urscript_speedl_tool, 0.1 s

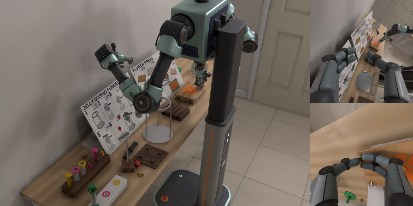R 327 1167 1963, 19 96 19, -67 27 -69, 3, tips 0 -12 130, 12 8 130, -12 8 130. L -148 841 1628, 35 59 73, 93 -34 -17, 25, tips 0 22 145, 12 -20 146, -12 -21 146. Base. Camera 1229, 0 56 83, 100 -1 0

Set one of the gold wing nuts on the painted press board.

speedl(in_tool([0.005, 0.005, 0.018, 0.00, 0.00, 0.00]), a=5) # right
rq_move(255) # right
set_thumb([0.000, 0.000, 0.000]) # right
set_index([0.000, 0.000, 0.000]) # right
set_middle([0.000, 0.000, 0.000]) # right
speedl(in_tool([0.000, 0.000, 0.000, 0.00, 0.00, 0.00]), a=5) # left
rq_move(203) # left
set_thumb([0.000, 0.000, 0.000]) # left
set_index([0.000, 0.000, 0.000]) # left
set_middle([0.000, 0.000, 0.000]) # left
set_base([0.000, 0.000, 0.00])
